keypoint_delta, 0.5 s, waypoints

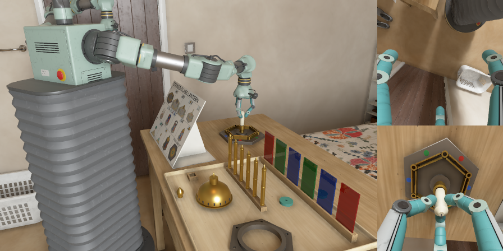R 241 476 1378, -3 100 1, -99 -3 10, 16, tips 0 -15 146, 15 8 146, -14 8 147. L -416 168 1633, 0 100 0, -36 0 -93, 142, tips 0 82 147, 71 -41 147, -71 -41 147. Base. Camera 1371, -1 35 93, 100 4 0

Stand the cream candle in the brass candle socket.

R500508500487500502515500499t500508496i489495495m511493494 L500500500 B500500500
